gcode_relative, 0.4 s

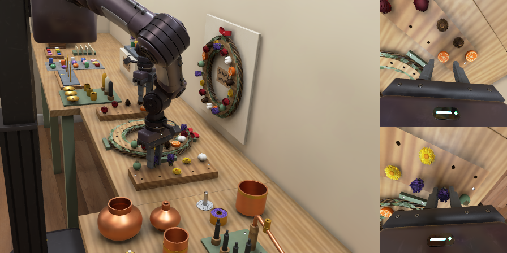R 277 -238 44, 0 1 -100, -88 -48 0, 24. L 382 248 86, 0 0 -100, 77 64 0, 44. Base. Camera -73 -1307 664, 37 84 -40, 93 -37 7

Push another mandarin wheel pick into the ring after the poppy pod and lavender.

T1 G91 G1 X-3.6 Y12.2 Z52.5 A0.1 B-0.2 C2.6 S0.0
T2 G91 G1 X-0.3 Y-0.2 Z0.2
